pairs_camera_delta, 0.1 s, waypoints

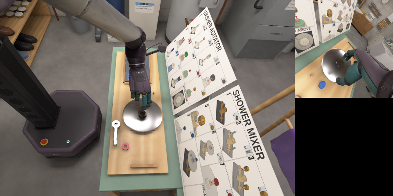R -20 -1 693, -10 57 81, 28 80 -53, 70, tips 15 4 124, 24 89 125, 7 89 125, -10 40 66, -21 39 59. Base. Camera 668, 9 -53 -84

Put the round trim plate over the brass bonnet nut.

position x=+2 y=+46 z=-8 rotation rx=+0.3 ry=-4.7 rz=-8.3 grip=-1 thumb thumb_x=+0 thumb_y=+0 thumb_z=+0 index index_x=+0 index_y=+0 index_z=+0 middle middle_x=+0 middle_y=+0 middle_z=+0 ring ring_x=+0 ring_y=+1 ring_z=+0 little little_x=+0 little_y=+0 little_z=+0 | base forward=+0 left=+0 turn_left=+0.0
